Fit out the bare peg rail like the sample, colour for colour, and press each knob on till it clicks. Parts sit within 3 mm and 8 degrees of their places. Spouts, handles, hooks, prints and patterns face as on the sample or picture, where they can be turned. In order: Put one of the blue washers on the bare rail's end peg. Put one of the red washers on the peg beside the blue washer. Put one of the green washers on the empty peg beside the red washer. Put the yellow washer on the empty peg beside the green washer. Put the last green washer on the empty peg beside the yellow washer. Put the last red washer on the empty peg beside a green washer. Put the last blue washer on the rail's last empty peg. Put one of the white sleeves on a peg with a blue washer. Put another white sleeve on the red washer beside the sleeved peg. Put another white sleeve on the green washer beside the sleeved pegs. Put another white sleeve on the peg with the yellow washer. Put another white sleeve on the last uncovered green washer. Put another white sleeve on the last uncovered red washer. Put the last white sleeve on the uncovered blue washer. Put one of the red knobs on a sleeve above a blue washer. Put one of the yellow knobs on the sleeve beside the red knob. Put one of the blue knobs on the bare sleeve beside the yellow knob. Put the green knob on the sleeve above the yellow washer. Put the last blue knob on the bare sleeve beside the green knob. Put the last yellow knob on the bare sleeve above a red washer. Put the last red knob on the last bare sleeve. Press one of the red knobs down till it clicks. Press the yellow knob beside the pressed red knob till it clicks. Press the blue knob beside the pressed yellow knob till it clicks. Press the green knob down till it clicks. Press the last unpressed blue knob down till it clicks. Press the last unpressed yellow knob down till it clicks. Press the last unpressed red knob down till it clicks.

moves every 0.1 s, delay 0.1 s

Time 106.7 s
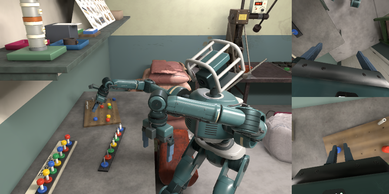C524 R409670584451587493487501599021e503639617 L510633423500600500570500429110e583594415

R473502546500502504500
R473502547500502503500e489500493
R473502546500502503500e484500490
R474502543500502503500e481499487
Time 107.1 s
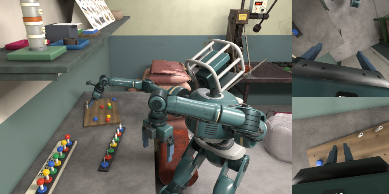C524 R397671605446584494490500599021e500638616 L510634423500600500570500429110e583594415

R477503537500502503500
R485507524
R492510511
R497507503500500501500
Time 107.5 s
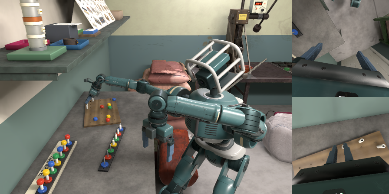C524 R389672620443582495492501600021e492638610 L510633423500600500570500429110e583594415

hold
R500500499
hold
hold
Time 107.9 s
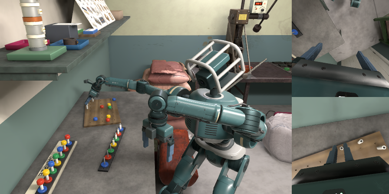C524 R387674622443582495492500600021e492638610 L510633423500600500570500429110e583594415

hold
R500503500
R500506500
R500511501
R499514501
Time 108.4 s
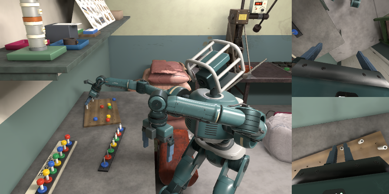C524 R387676622443582495492500600021e492638610 L510633423500600500570500429110e583594415

R499512501
R500507500
R501504500
hold
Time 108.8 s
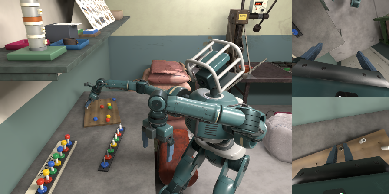C524 R387680622443582495492500600021e492638610 L510633423500600500570500429110e583594415

hold
R500499500500500500488
hold
hold
